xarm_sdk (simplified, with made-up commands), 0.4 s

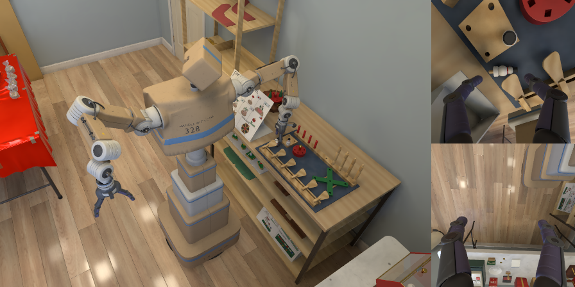R 288 -521 345, 0 0 -100, 0 100 0, 126, tips 0 -74 146, 0 74 147. L 125 513 64, -8 4 -100, 85 -53 -9, 77, tips 0 47 146, 0 -46 147. Base. Camera 1070 -552 1417, -59 38 -72, 52 85 2
right.set_servo_cartesian([287.5, -520.7, 345.1, 180.0, -0.1, -180.0])
right.set_gripper_position(850)
right.move_thumb(0.0, -74.4, 146.1)
right.move_index(0.0, 73.6, 146.7)
left.set_servo_cartesian([125.1, 512.6, 63.5, -175.1, 0.3, 58.2])
left.set_gripper_position(516)
left.move_thumb(0.0, 47.0, 146.3)
left.move_index(0.0, -46.2, 147.0)
base.move(0.0, 0.0, 0.0)

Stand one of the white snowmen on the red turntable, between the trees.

left.set_servo_cartesian([122.8, 513.6, 32.8, -175.2, 0.3, 59.6])
left.move_thumb(0.0, 46.8, 146.3)
left.move_index(0.0, -46.2, 146.9)
